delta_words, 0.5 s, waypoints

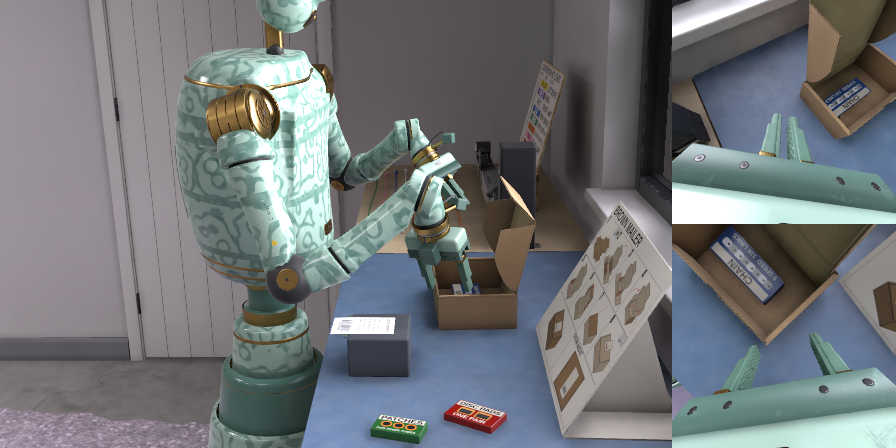R 195 593 1601, 26 94 24, 82 -9 -56, 70. L 270 533 1966, 55 72 -42, -72 17 -67, 10. Base. Camera 702, -1 28 96, 100 4 0

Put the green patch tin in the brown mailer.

R left 58 down 5 near 171 tipaway 2 cw 35 tipleft 2 close 3 L right 0 tipaway 0
